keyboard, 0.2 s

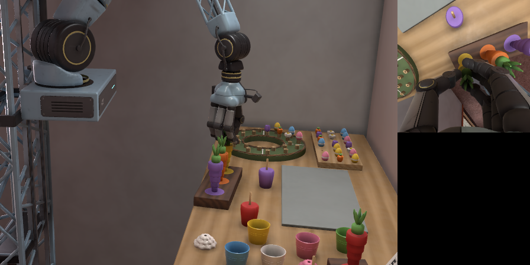R 108 493 1585, 0 100 0, -59 0 -80, 21, tips 0 -16 174, 30 5 174, 0 28 180, -30 6 174. Base. Camera 636, 1 29 96, 100 -3 0

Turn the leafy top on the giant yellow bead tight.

> thumb 0 -1 0 index 0 2 0 middle 0 1 0
